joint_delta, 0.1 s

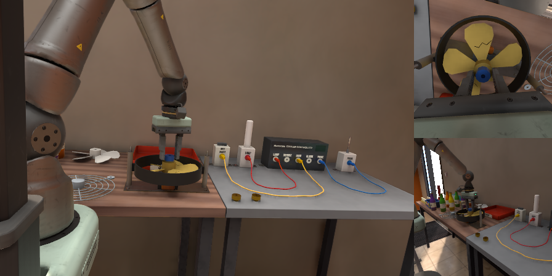R joints 37 21 2 116 -1 43 128, 405 -256 904, 0 0 -100, -30 95 0, 37. Torso joints 475. Base. Camera -460 -207 1130, 97 -18 -18, -17 -98 9

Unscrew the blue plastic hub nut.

R463500457500523500740500 B500500500
